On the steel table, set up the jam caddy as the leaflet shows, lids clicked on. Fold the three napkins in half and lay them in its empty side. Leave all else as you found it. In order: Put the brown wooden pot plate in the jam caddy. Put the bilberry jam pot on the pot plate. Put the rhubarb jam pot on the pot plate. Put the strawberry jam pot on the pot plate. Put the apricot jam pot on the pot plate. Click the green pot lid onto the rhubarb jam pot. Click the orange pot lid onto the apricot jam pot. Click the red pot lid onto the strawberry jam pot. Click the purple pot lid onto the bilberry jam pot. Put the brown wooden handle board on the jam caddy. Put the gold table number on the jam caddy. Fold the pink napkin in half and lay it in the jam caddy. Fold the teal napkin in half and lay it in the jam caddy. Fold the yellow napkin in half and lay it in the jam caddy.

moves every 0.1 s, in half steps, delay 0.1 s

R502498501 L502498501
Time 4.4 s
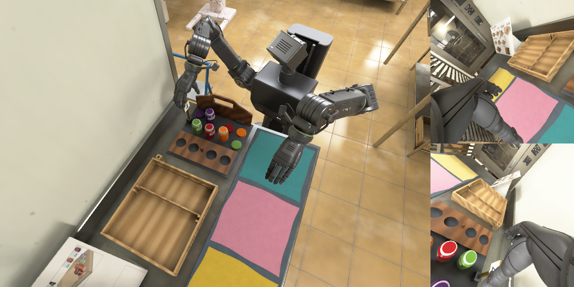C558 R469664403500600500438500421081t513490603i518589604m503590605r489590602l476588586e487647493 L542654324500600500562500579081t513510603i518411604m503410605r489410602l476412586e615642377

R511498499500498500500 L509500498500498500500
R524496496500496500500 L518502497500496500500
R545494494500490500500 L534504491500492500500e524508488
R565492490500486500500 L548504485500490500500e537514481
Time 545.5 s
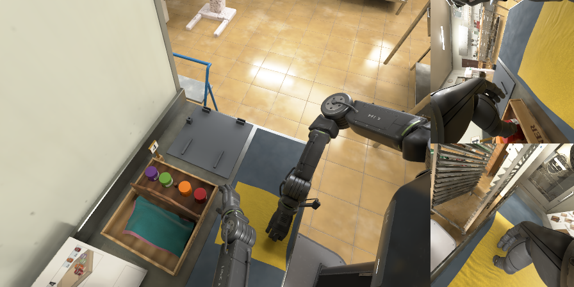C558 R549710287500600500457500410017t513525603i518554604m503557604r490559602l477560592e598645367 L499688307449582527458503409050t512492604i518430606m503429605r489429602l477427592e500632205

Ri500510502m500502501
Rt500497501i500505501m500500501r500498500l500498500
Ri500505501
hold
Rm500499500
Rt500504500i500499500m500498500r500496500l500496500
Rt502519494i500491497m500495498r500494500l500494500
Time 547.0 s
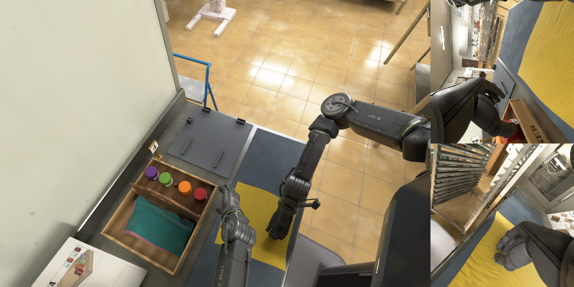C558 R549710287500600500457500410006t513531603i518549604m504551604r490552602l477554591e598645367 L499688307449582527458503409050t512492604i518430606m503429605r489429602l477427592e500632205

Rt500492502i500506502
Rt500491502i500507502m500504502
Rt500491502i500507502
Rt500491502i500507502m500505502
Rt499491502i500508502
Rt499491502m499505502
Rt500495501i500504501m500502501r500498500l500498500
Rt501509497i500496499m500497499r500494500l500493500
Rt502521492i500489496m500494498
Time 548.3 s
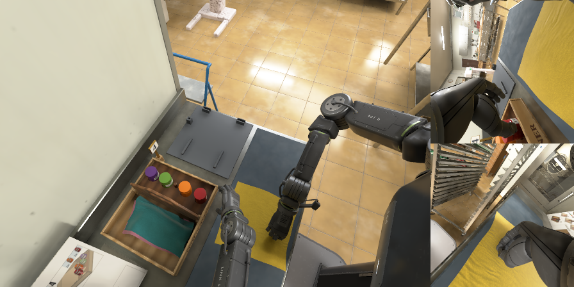C558 R549710287500600500457500410000t513543599i517548604m503546603r489547602l477549591e598645367 L499688307449582527458503409050t512492604i518430606m503429605r489429602l477427592e500632205

Rt500490505r500498500l500498500
Rt501508497i500496499m500497499
Rt500498501i500501501m500501501r500501500l500500501
Rt501508497i500497499m500498499r500499500l500499500
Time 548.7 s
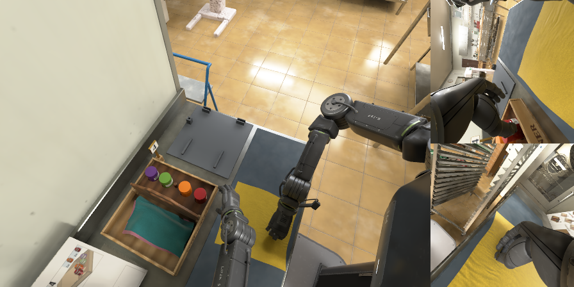C558 R549710287500600500457500410000t513538602i517549604m503547604r489546602l477548592e598645367 L499688307449582527458503409050t512492604i518430606m503429605r489429602l477427592e500632205

Rt502516492i500491496m500496498
Rt500496502i500501501m500499501r500497500l500497500
Rt499495503i500503501m500498501r500494500l500495500
Ri500504501m500498501l500495500
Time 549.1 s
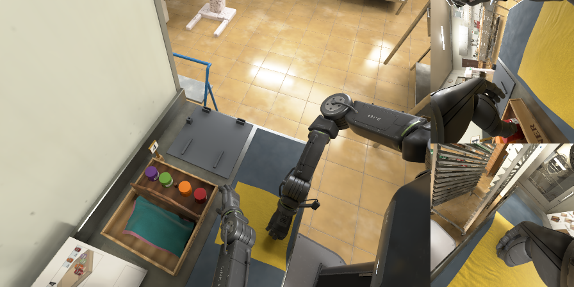C558 R549710287500600500457500410000t513537603i518548604m503546605r489544602l476546592e598645367 L499688307449582527458503409050t512492604i518430606m503429605r489429602l477427592e500632205

Rt500501502m500496501r500494500l500494500
Rm500501500
Rt500503500m500501500
Rt501509496i500496499m500497498r500504499l501504500
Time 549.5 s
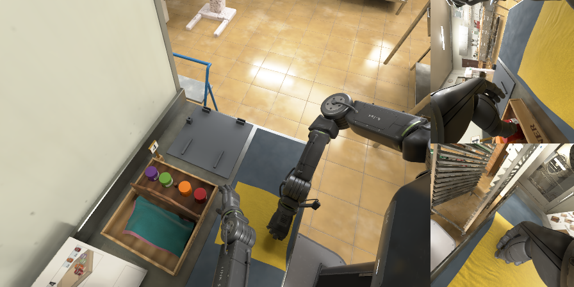C558 R549710287500600500457500410000t513538605i518552605m503546605r489538603l476540592e598645367 L499688307449582527458503409050t512492604i518430606m503429605r489429602l477427592e500632205

Rt502521489i499489496m501493497
Rt505531480i499482493m501489495r500504500
Rt504527481i499482492
Rt504524483i499483493
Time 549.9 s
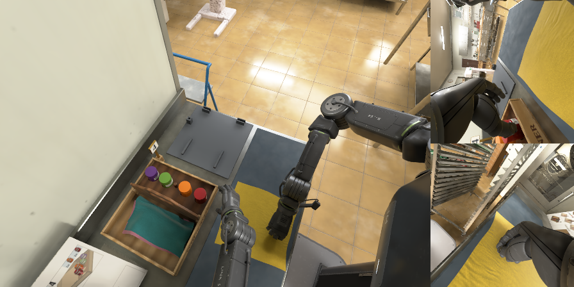C558 R549710287500600500457500410000t513549600i518551604m504541603r489543602l477545592e598645367 L499688307449582527458503409050t512492604i518430606m503429605r489429602l477427592e500632205

Rt504521485
Ri498483493
hold
hold
hold
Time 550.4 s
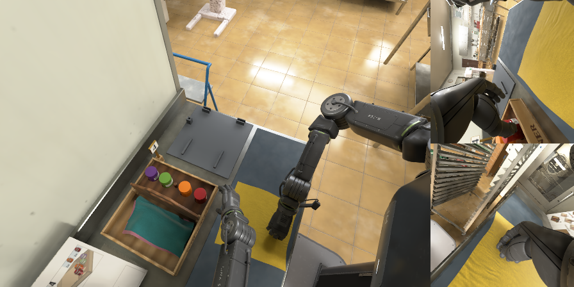C558 R549710287500600499457500410000t513549600i518551604m504541603r489543602l477545592e598645367 L499688307449582527458503409050t512492604i518430606m503429605r489429602l477427592e500632205

hold
R501496502
R503488503
R501486502t503508494i500490496m500502499r500506501l499506501
Rt500482504i500505500m500512502r500517501l498513501
Rt500464505i500515501m500522502r500521500l499522500
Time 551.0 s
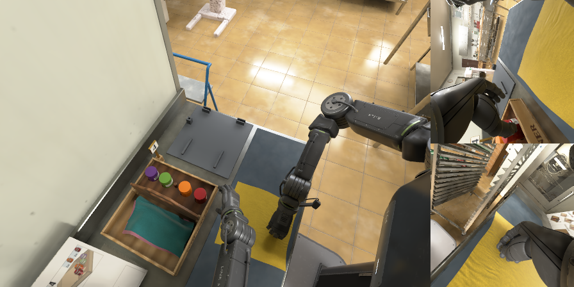C558 R549709287500600500457500410000t513549600i518551605m504542603r489544602l477546592e598644368 L499689307449582527458503409050t512492604i518430606m503429605r489429602l477427592e500632205

Rt499463505i500516501r501515499l501519499
Rm500517501r500511499
Ri500505500r500506499l501506499
hold
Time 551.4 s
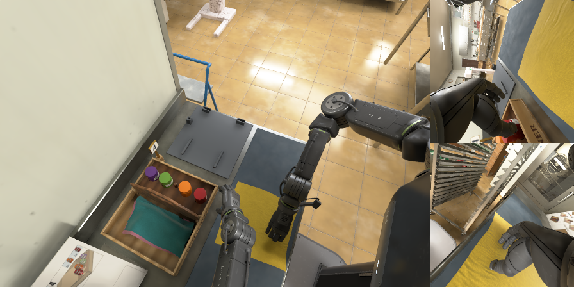C558 R549708287500600500457500410041t513513605i518568606m504565605r490566602l477568592e598644368 L499688307449582527458503409050t512492604i518430606m503429605r489429602l477427592e500632205

Rr500502500
hold
Rt500498500i500501500m500502500r500502500l500502500
Rt500493500i500507500m500507500r500507500l501504500
Rt500488500i500512500m500513500r500512500l501508499
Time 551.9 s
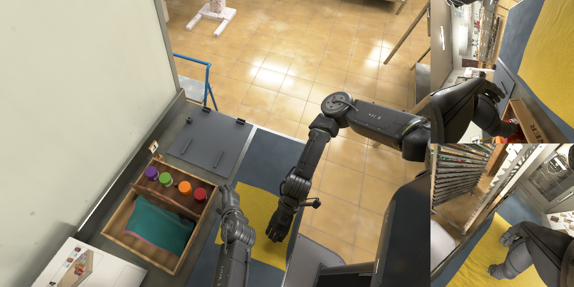C558 R549708287500600500457500410045t512510604i518568606m504568606r489569602l476571592e598644368 L499688307449582527458503409050t512492604i518430606m503429605r489429602l477427592e500632205

Rt500484500i500513500m500516500r500515500l501511497
Rt500485498i500513499m500515499r500513500l500512495
Ri500510498l499509496
Rr500506500l499506497
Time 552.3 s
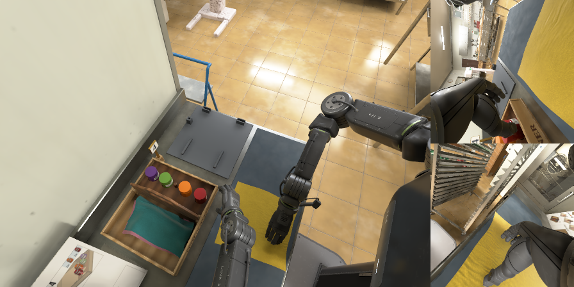C558 R549708287500600500457500410078t512494604i518583606m503585606r489584602l477582589e598644368 L499688307449582527458503409050t512492604i518430606m503429605r489429602l477427592e500632205

Rm500502500
Rt500499500i500501500
hold
hold
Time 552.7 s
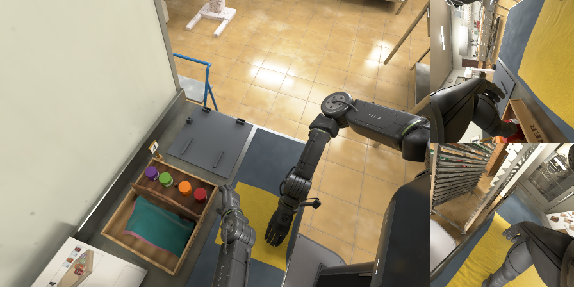C558 R549708287500600500457500410081t512489603i518590604m503590605r489590602l476588586e598644368 L499688307449582527458503409050t512492604i518430606m503429605r489429602l477427592e500632205

hold
R502500499
R502504499
R502510499
R502512499
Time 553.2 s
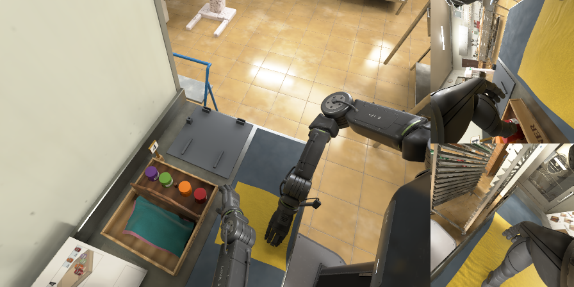C558 R549708287500600500457500410081t512490603i518589604m503590605r489590602l476588586e598644368 L499688307449582527458503409050t512492604i518430606m503429605r489429602l477427592e500632205

R502512499
hold
R502506501
hold
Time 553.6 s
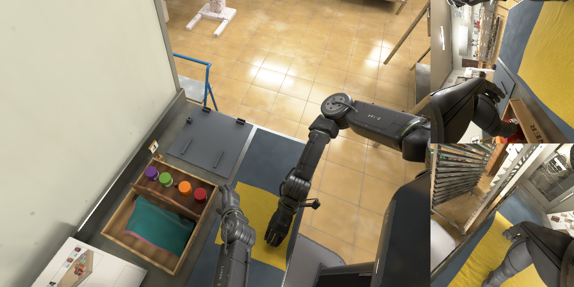C558 R549710287500600500457500410081t512490603i518589604m503590605r489590602l476588586e598645367 L499688307449582527458503409050t512492604i518430606m503429605r489429602l477427592e500632205

hold
R502504501m500499501r500497500l500499501
Rt500511503i500494502m500496501r500493500l500496502
R503504503t501522504i499489503m500492501
Rt501535503i499483504m500488501r500496500l500497502
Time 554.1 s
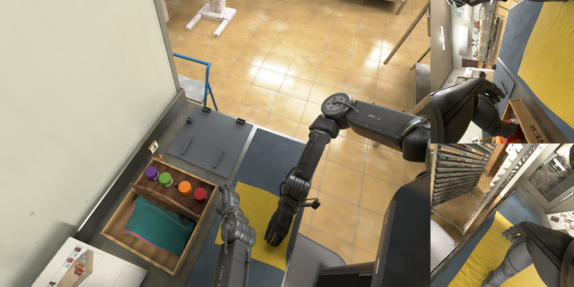C558 R549710287500600499457499410081t512491604i518586605m504590605r489586602l476585587e598645368 L499688307449582527458503409050t512492604i518430606m503429605r489429602l477427592e500632205

R503504503t501539501i499481503m500486501r500497500l500498501
R503506503500500500500t501528501i500487502r500497500l500497502
Rt501512500i500494500m500498500r500496500l500497502
R502510501t501502500i500499500m500502500r500497500
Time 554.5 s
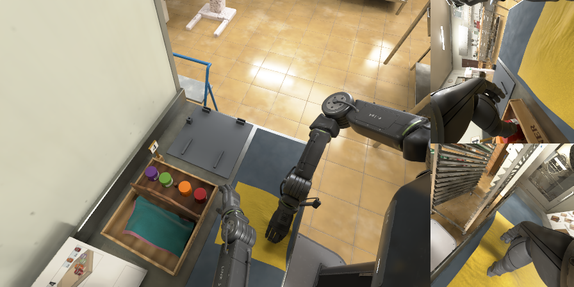C558 R550709288500600500457500410053t512511607i517576608m504576606r489581602l476582589e598644368 L499688307449582527458503409050t512492604i518430606m503429605r489429602l477427592e500632205

R502510501t501497499i500502499m500504499r500499500l500499500
Rt501490499i500506499m500505500r500503500l500503499
R503510503t501485498i500509498m500506500r500505500l500504498
R505508506t501486498m500503500r500503500l500502499
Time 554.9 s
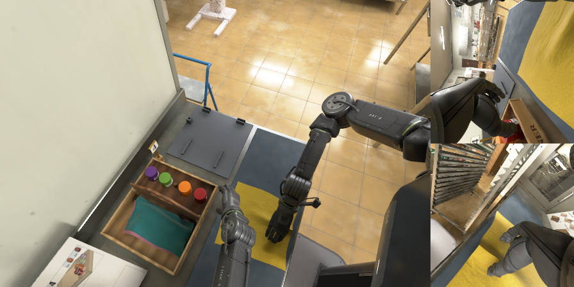C558 R550709288500600500457500410058t512509607i517577607m504581606r489581602l476582589e598644368 L499688307449582527458503409050t512492604i518430606m503429605r489429602l477427592e500632205

Rt501484497
Rt501482496i500500499
R506508508t501483496
R506506508t500493498i500498500m500497500r500498500l500499501
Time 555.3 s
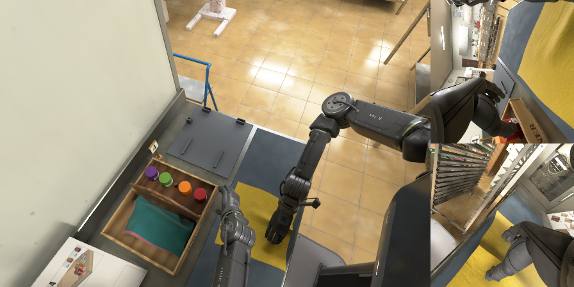C558 R550710288500600500457500410074t513496605i517583605m504584605r489583602l476583588e599644368 L499688307449582527458503409050t512492604i518430606m503429605r489429602l477427592e500632205

Rt500509502i500497501r500494500l501496502
R505504506t500528502i500489502m500490501
Rt502542499i500480502m500486501
Rt502543496i500479501m500488500
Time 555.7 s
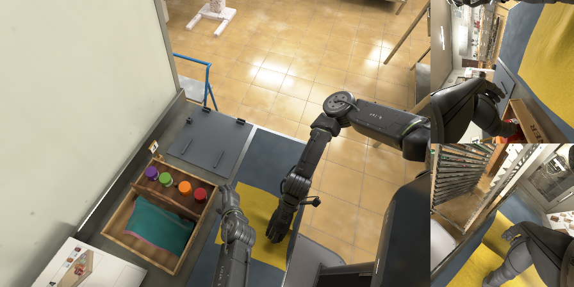C558 R550710289500600500457499410068t513499605i517580606m504581605r489578602l477579590e600644369 L499688307449582527458503409050t512492604i518430606m503429605r489429602l477427592e500632205

R504506501t502537493i500483499m500491499r500498500l500498501
R502508501t503529490i500480495m500488498r500495500l500495501
R503508503t501508496i500483496m500487499r500490500l500490501
R507506506t499496501i500487497m500491499r500489500l499491501
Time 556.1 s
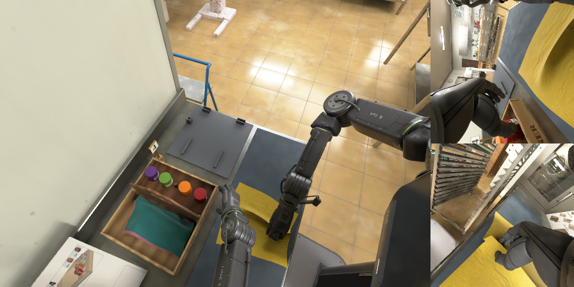C558 R550710289500600499457499410013t515539598i517564605m504566604r489574602l477575592e600644369 L499689307449582527458503409050t512492604i518430606m503429605r489429602l477427592e500632205

R506504508t498486505i500499500m500500501r500495500l500496500
Rt498474506i500511501m500511501r500505500l500504500
R505504506t499468504i500517501m500516501r500511500l501508499
R505504504t499470502i500517501m500515501r500510500l500509498
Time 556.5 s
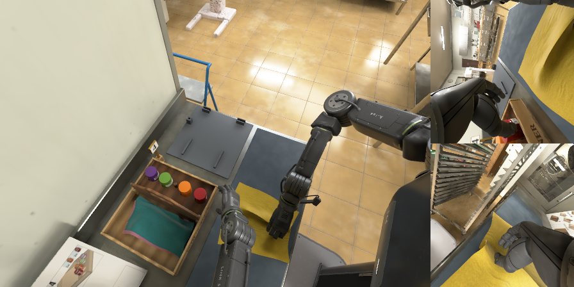C558 R551710290500600499457499410026t513526603i517563605m504566605r489570602l477571592e600643369 L499688307449582527458503409050t512492604i518430606m503429605r489429602l477427592e500632205

Rt499472500i501516500m500510500
Rt500473498m500503500
Rt500475497i500501500
Rt501480496i500498500m500499500
